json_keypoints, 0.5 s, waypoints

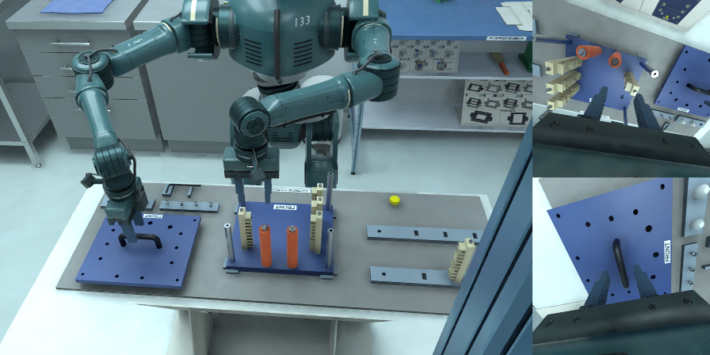R 547 -309 98, 0 0 -100, -100 0 0, 42. L 525 -24 200, 0 -1 -100, 5 -100 1, 47. Base. Camera 1233 100 901, -74 -10 -67, -10 99 -4
{"right": {"points": [546.5, -309.2, 217.5, 577.9, -309.1, 97.6, 515.6, -309.3, 97.5]}, "left": {"points": [524.1, -22.8, 320.3, 526.3, -57.0, 200.5, 522.9, 9.6, 200.0]}, "base": [0.0, 0.0, 0.000]}

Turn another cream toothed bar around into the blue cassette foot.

{"right": {"points": [546.5, -308.9, 217.7, 577.8, -308.9, 97.8, 515.6, -309.1, 97.7]}, "left": {"points": [540.2, 99.5, 340.9, 565.9, 77.5, 221.0, 514.7, 120.2, 220.8]}, "base": [-0.1, 0.0, 0.000]}
